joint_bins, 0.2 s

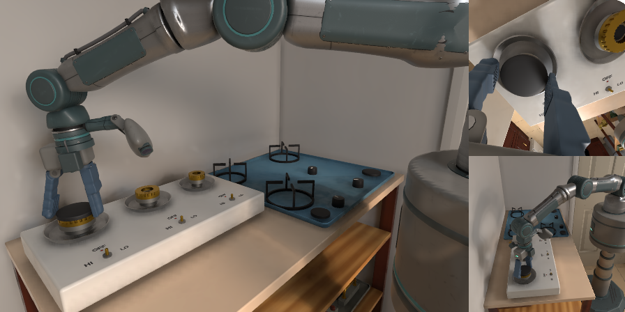R joints -47 74 38 -2 73 -105, 543 537 109, -5 -10 -99, -46 -88 11, 77. Torso joints 317. Base. Camera -102 596 387, 81 -51 -28, -54 -84 -3

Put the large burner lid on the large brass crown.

128 128 128 128 128 128 249 128 128 128 128
